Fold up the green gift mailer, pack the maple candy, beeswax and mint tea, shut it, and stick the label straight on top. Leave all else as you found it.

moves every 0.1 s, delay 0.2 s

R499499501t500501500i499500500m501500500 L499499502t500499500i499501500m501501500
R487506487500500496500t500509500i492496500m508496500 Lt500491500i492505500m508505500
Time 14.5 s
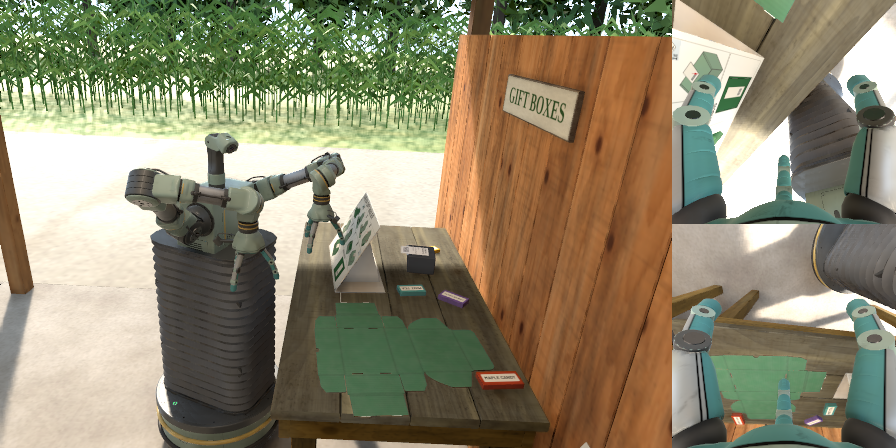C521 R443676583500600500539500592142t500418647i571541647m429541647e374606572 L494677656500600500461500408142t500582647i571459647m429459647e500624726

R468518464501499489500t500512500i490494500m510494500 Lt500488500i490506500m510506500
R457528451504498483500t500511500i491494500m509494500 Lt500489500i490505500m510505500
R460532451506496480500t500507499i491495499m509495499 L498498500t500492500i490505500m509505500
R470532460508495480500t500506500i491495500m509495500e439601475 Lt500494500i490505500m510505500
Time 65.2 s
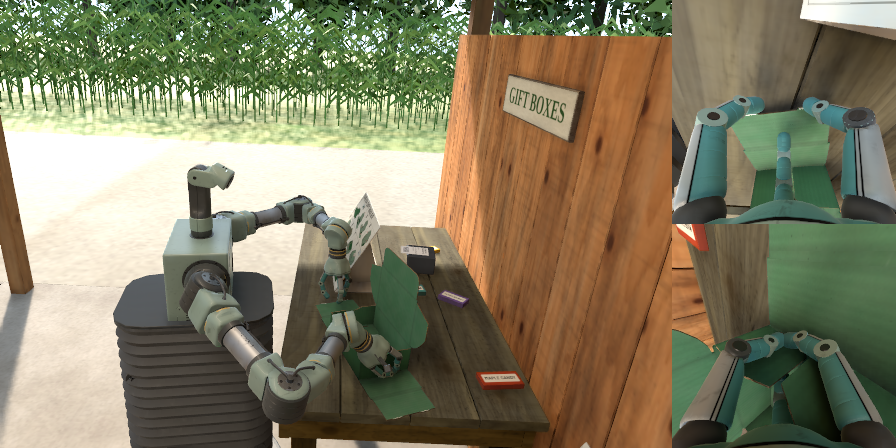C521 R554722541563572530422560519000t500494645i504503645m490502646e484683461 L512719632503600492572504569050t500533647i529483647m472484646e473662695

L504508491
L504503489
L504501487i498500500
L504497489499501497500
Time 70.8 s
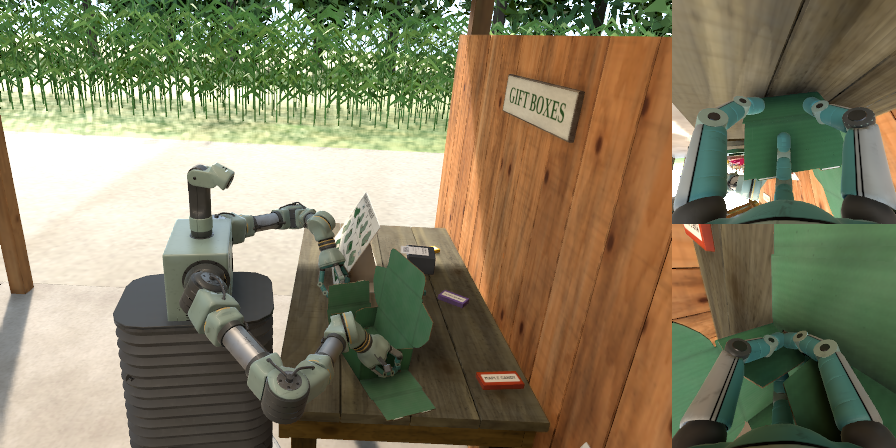C521 R554721541565570530424562520000t500494645i504503645m489502646e484683461 L515703610531584455567514573050t500533647i529483647m472483646e471670697

L513503465502500501500
L512507466505499502500
L512511468510498503500
L513515473515497503500m499500501
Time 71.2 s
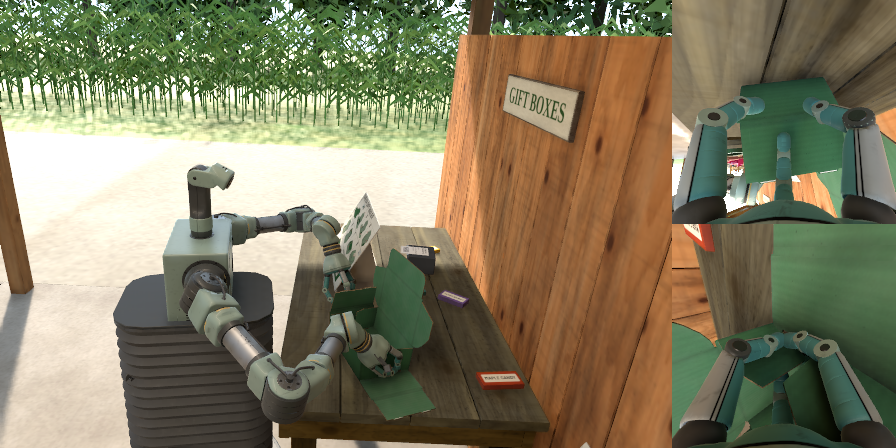C521 R554722541565570530424562520000t500494645i504502645m489502646e484683461 L519703600530585456567513573050t500533647i529483647m472483646e479669688

L515518478519497502500
L516521485523496501500m494498503
L516523492525495501500m495498503
L514524497525495500500
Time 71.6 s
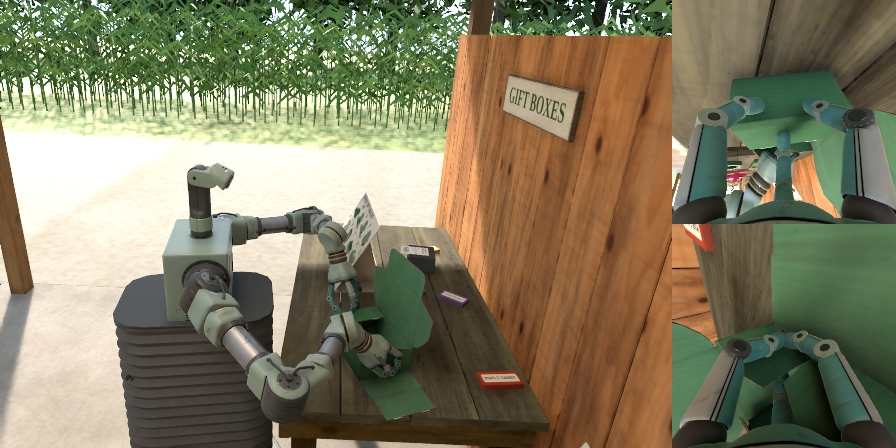C521 R554722541565570530424562520000t500494645i504502645m489502646e484683461 L523707592528591470565505576049t500533647i529483647m473484646e488663674

L514524499522495500500
L513526500519496500500i498500499m501501499
L512525501515497500500m502502499
L508519501510498500500m503502499
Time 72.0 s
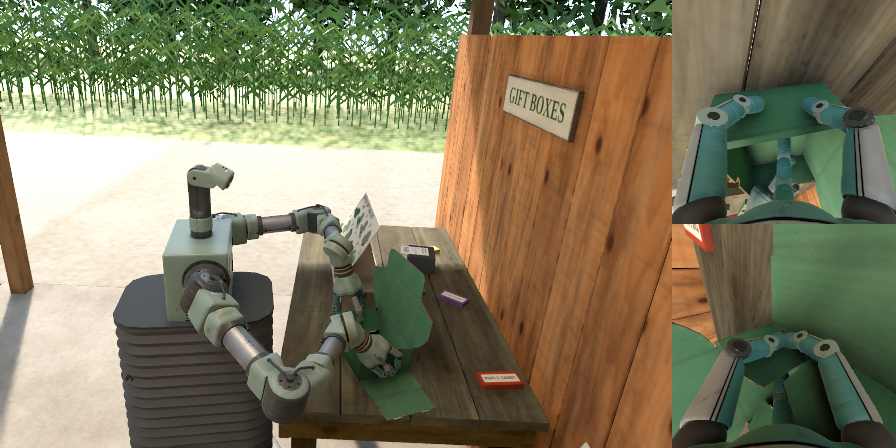C521 R554722541565570530424562520000t500494645i504503645m489502646e484683461 L527715592528596495561486578053t500534647i530484647m468482648e493657660

Lt500499499m503502499
L502505500i498499500m503502499
Lm503502499
Lt500498500
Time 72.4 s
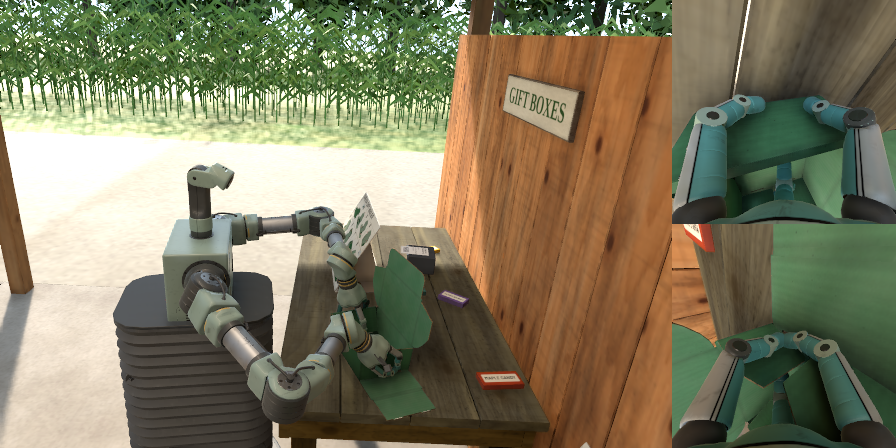C521 R554722541565570530424562520000t500494645i504503645m489502646e484683461 L530720592527596506559478577052t500534646i529484646m470483647e494657655

Li497498500m503501499
hold
L501502500500500499500
L501501500500500498500m503502500
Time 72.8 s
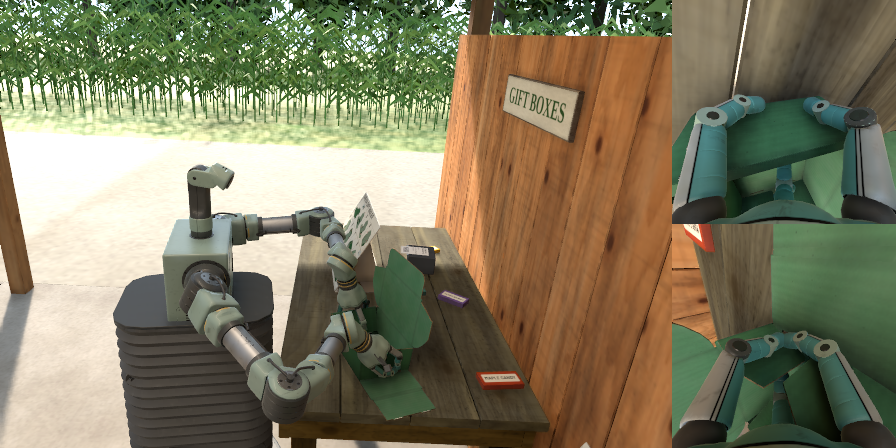C521 R554722541565570530424562520000t500494645i504503645m489502646e484683461 L530720592527596507559478577051t500534646i529484646m471483646e494657655

L500501501500501497500t500498500
L500501501499501497500
L500501501499501497500i497498500
L501501501499501497500
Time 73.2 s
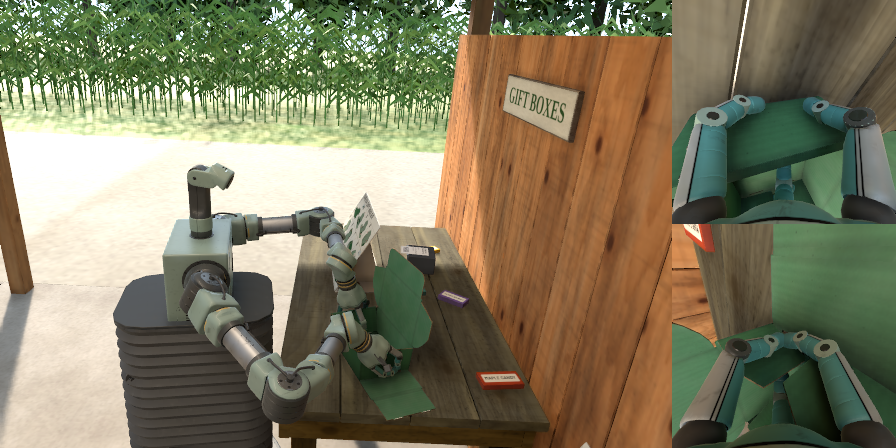C521 R554722541565570530424562520000t500494645i504503645m489502646e484683461 L530720593530595507559476577050t500533647i529484646m471483647e494657656

L501500501499501497500
L500500501499501497500
L500500501499500497500i497499500
L500500501499500497500
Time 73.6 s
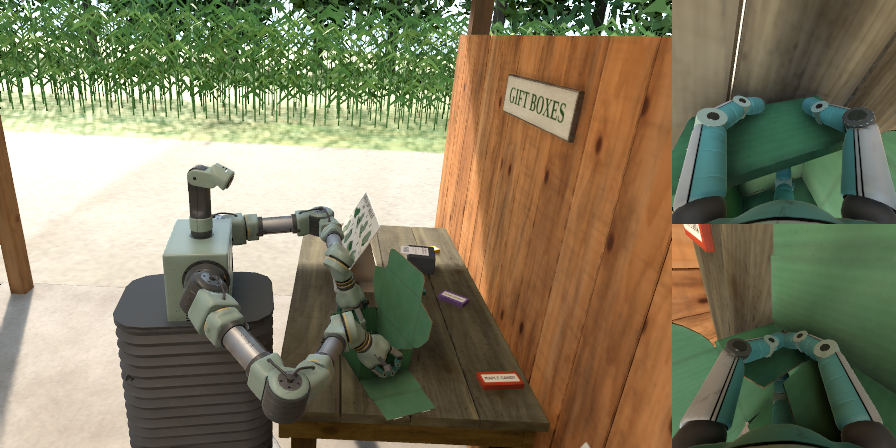C521 R554722541565570530424562520000t500494645i504503645m489502646e484683461 L530720593533594506559475577050t500532647i529483646m472483647e494657657

L500500501499500497500
L500500501499501497500i498500500
L500500501500501497500
Lt500501500
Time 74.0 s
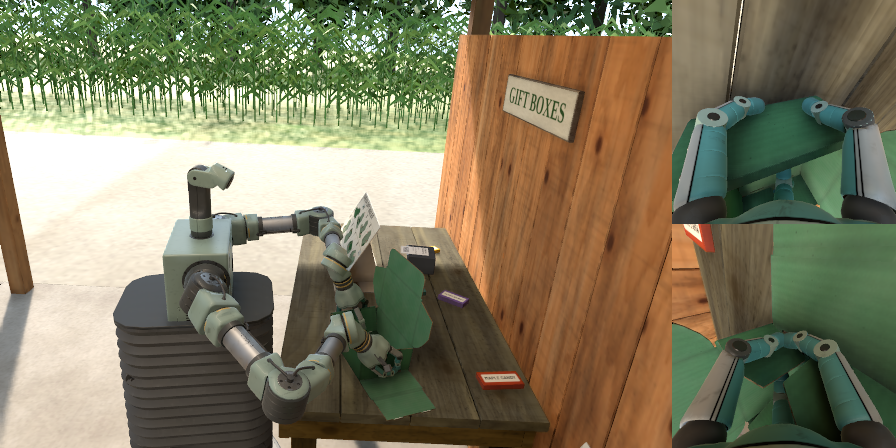C521 R554722541565570530424562520000t500494645i504503645m489502646e484683461 L530720593536593505558474577049t500532647i528483647m472483647e494658658

L501499501500500498500
L501499501m502503499
Li499500500
hold
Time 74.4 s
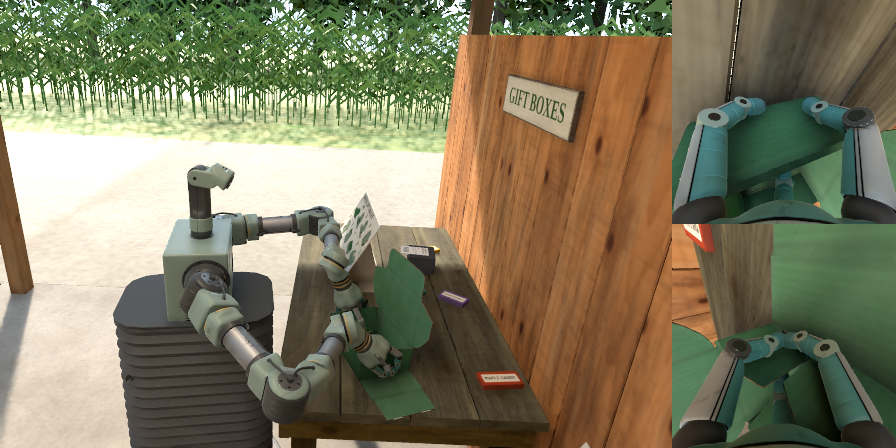C521 R554722541565570530424562520000t500494645i504503645m489502646e484683461 L530720593538592504558472576049t500533647i527483647m472483647e493658659

L500500500i500501500
hold
hold
Li501500500
hold
hold
L500498500
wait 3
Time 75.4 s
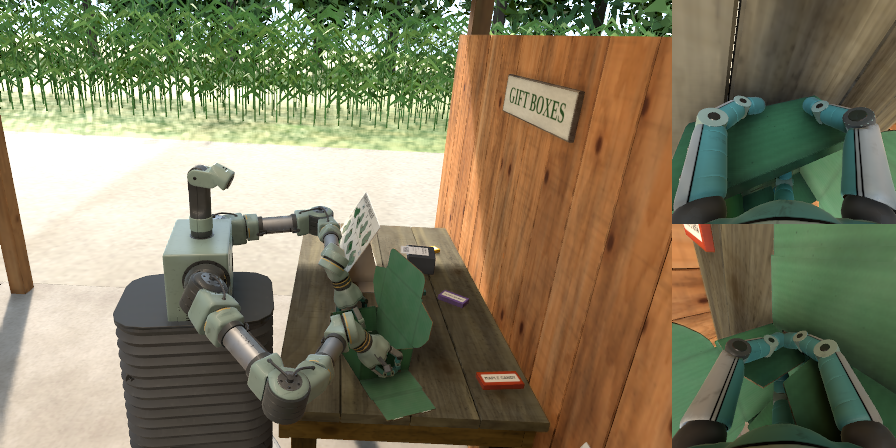C521 R554722541565570530424562520000t500494645i504503645m489502646e484683461 L530720593539592504558472577050t500533647i529483647m471484647e493658659

Lm502501500
hold
hold
hold
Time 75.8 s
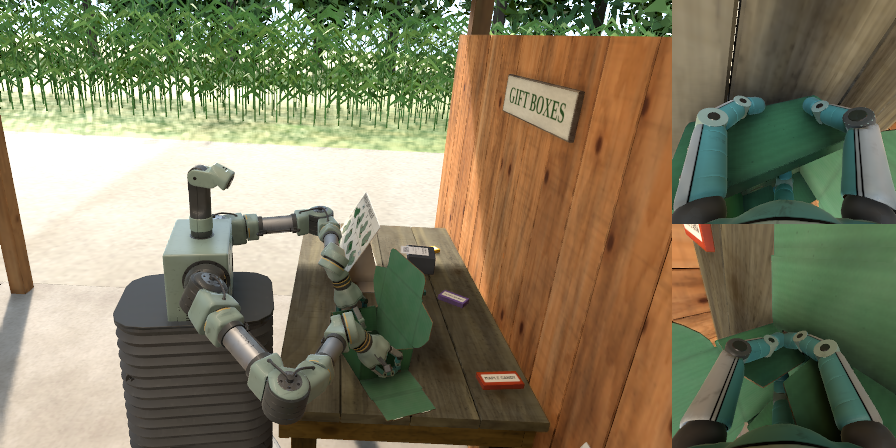C521 R554722541565570530424562520000t500494645i504503645m489502646e484683461 L530720593539592504558472577050t500533647i529483647m471484647e493658659

hold
L500500502m502502499
hold
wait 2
Lm503502499
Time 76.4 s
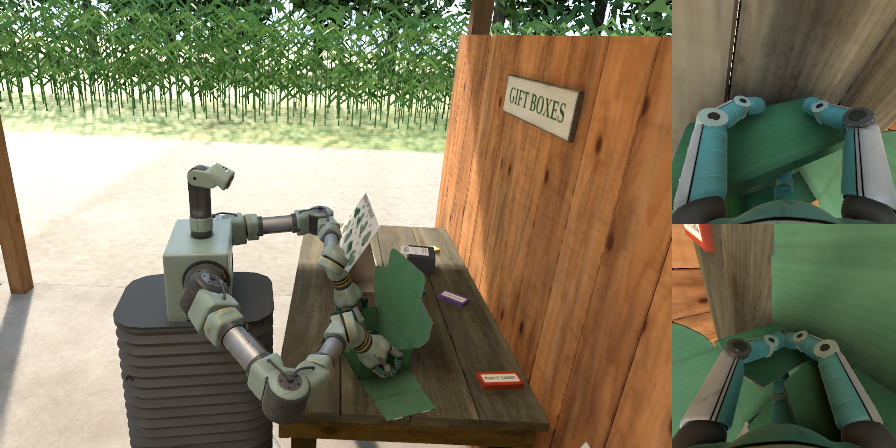C521 R554722541565570530424562520000t500494645i504503645m489502646e484683461 L530720594539592504558472577050t500533647i529483647m471483647e493658659

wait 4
L500499501
hold
hold
L500499500
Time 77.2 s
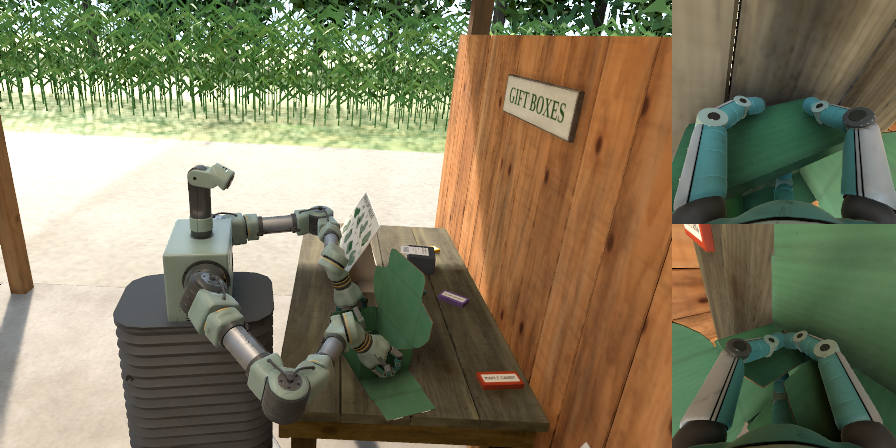C521 R554722541565570530424562520000t500494645i504503645m489502646e484683461 L530720594539592504558472577050t500533647i529483647m471483647e493658660

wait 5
L500499500
L500498500
hold
hold
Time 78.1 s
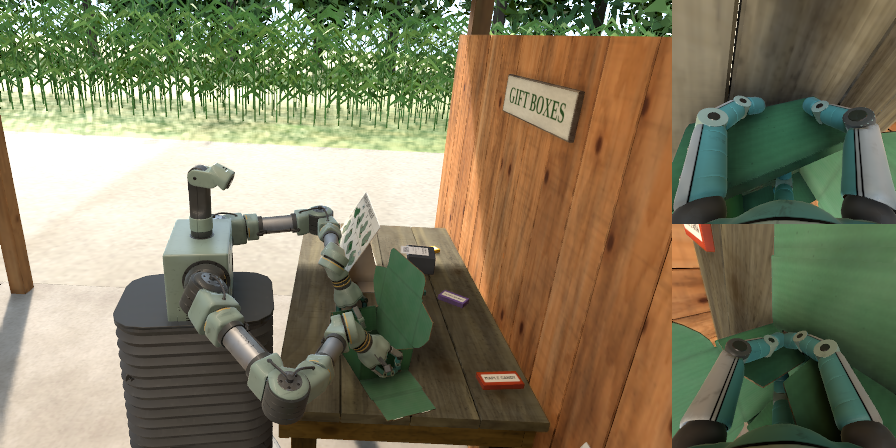C521 R554722541565570530424562520000t500494645i504503645m489502646e484683461 L530719594539592504558472577050t500533647i529483647m471483647e493657659

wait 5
Lm503502499
hold
L500499501
hold
hold
hold
hold
L500499500
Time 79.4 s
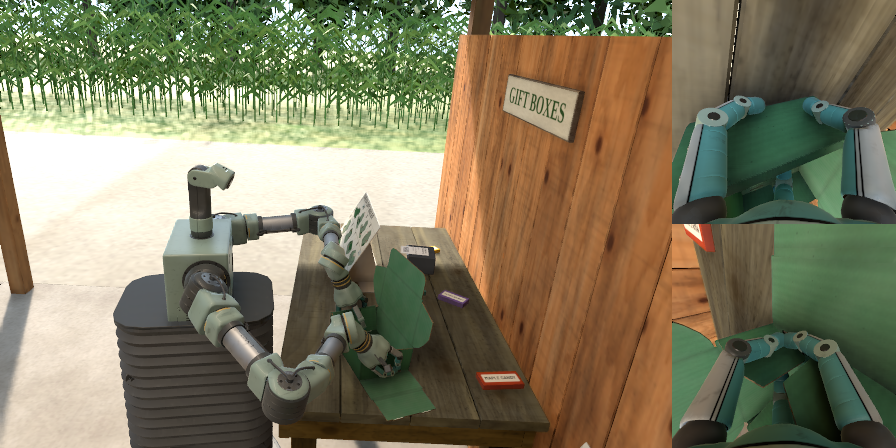C521 R554722541565570530424562520000t500494645i504503645m489502646e484683461 L530719594539592504558472577050t500533647i529483647m472484646e493657660

hold
hold
hold
hold
hold
hold
Lm503502500
hold
hold
hold
hold
hold
Lm502501499
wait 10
Lm502502499
hold
hold
hold
hold
hold
Lm502501499
hold
hold
hold
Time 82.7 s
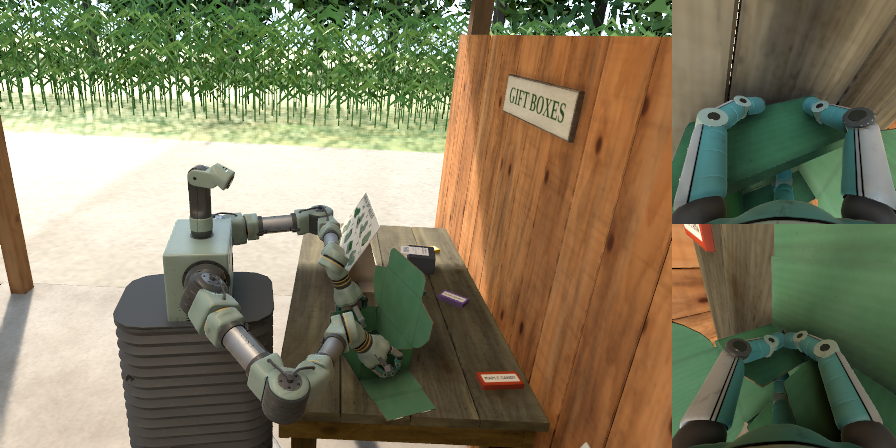C521 R554722541565570530424562520000t500494645i504503645m489502646e484683461 L530719594539592504558472577050t500533647i529483647m471483646e493657659

hold
hold
hold
hold
Lm502502500
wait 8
Lm503502499
hold
hold
hold
hold
hold
hold
hold
Lm503501500
hold
hold
hold
hold
hold
Lm502502499
hold
hold
hold
hold
hold
hold
Lm502502499
hold
hold
hold
hold
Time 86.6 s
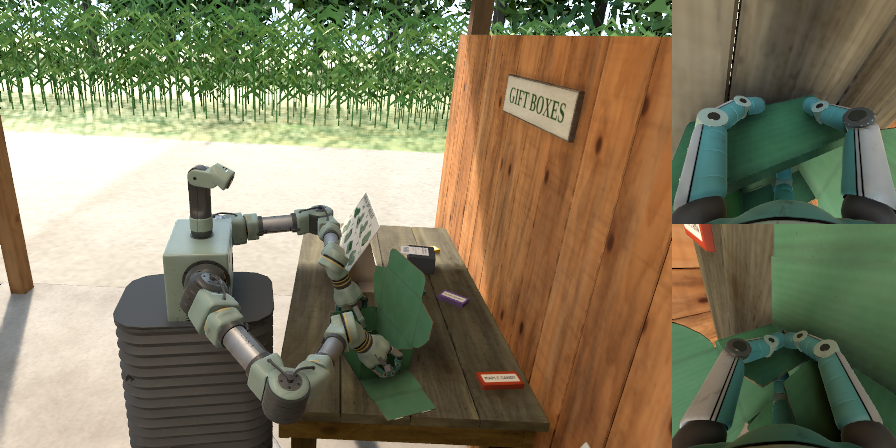C521 R554722541565570530424562520000t500494645i504503645m489502646e484683461 L530719594539592504558472577050t500533647i529483647m472484646e493657659

hold
hold
hold
hold
Lm503502499
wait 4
L500501500
hold
hold
L500501500
hold
L500501500
L500501500m502501500
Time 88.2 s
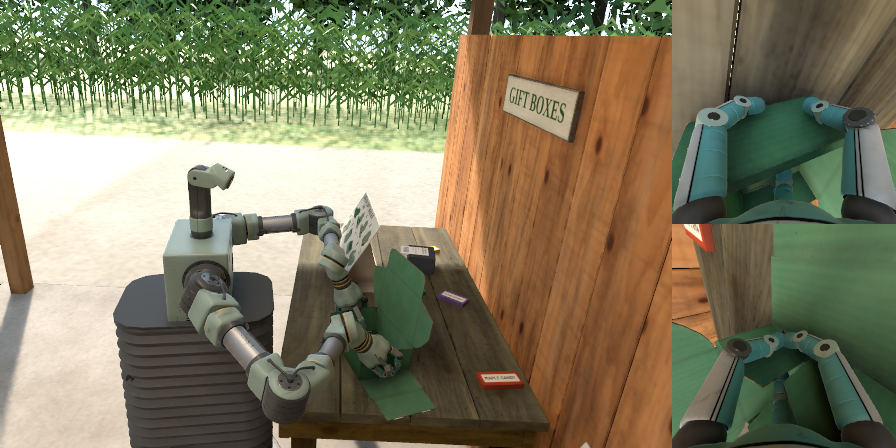C521 R554722541565570530424562520000t500494645i504502645m489502646e484683461 L530719594539592504558472577049t500533647i529483647m472484646e493657659

L500501500
L500501500
L500501500
L500501500
L500501500
Lm501500500
hold
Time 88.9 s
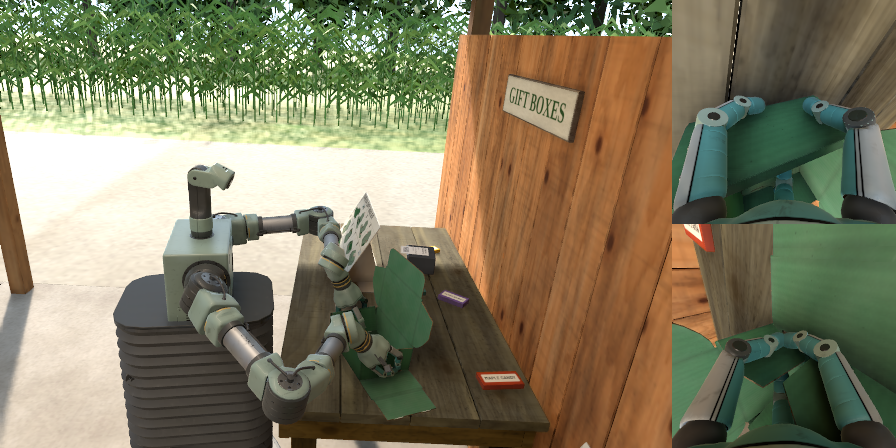C521 R554722541565570530424562520000t500494645i504502645m489502646e484683461 L530720594539592504558472577049t500533647i529483647m472484646e493658659

hold
hold
hold
hold
Lm500499500
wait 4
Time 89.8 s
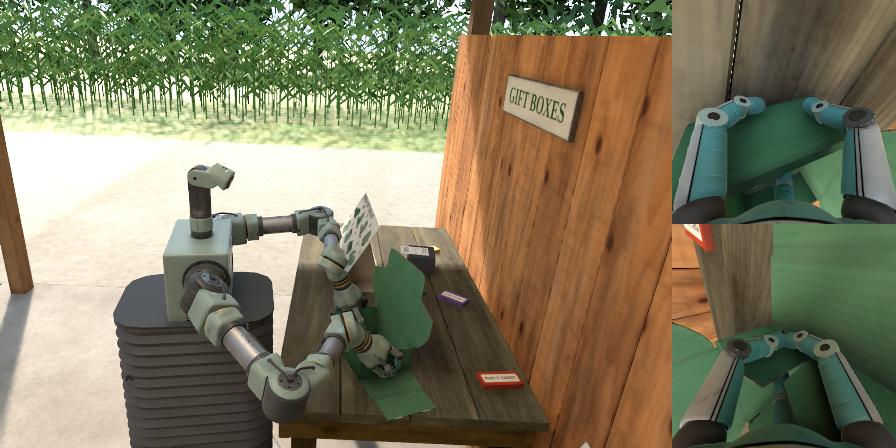C521 R554722541565570530424562520000t500494645i504502645m489502646e484683461 L530720594539592504558472577050t500533647i529483647m471484647e493658659

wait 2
Lt500502500i502499500m500499500
hold
Lm500499500
Lm500499500
hold
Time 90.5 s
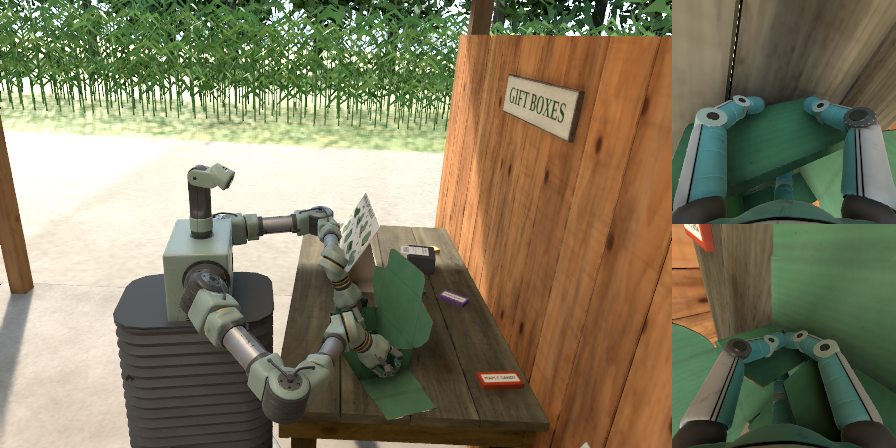C521 R554722541565570530424562520000t500494645i504502645m489502646e484683461 L530720594539592504558472577053t500535647i530482647m470483647e493658659

hold
Lt500495500i495503500
hold
Lt500495500i495503500
